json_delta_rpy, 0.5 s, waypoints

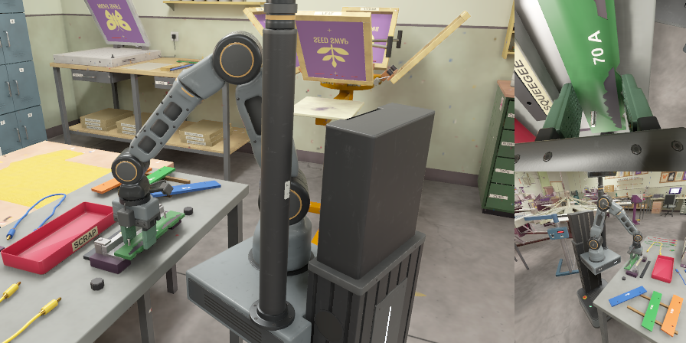R 314 224 48, 0 -1 -100, -93 -36 1, 46. Base. Camera -509 685 586, 64 -67 -37, -72 -69 1

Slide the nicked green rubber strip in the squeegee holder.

{"arm": {"position": {"x": 0.5, "y": -1.1, "z": 9.4}, "rotation": {"roll": 4.6, "pitch": 1.6, "yaw": 0.0}, "grip": 0.41}}
